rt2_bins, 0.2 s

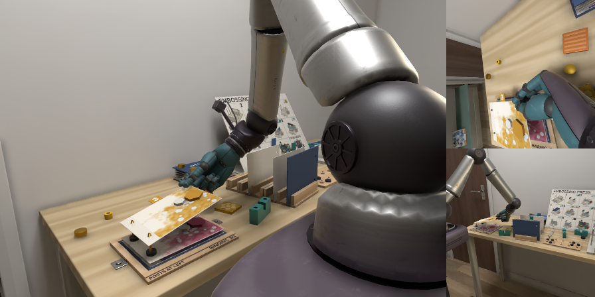R 473 -61 90, -16 94 -29, 73 -8 -68, 0, tips 15 46 122, 23 51 125, 6 53 125, -10 43 56, -22 42 51. Base. Camera -23 296 298, 71 -67 -21, -69 -72 -3

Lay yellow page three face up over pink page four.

0 128 129 122 118 128 128 255 128 128 128 128 128 128 128 128 128 128 128 128 128 128 128 128 128 128
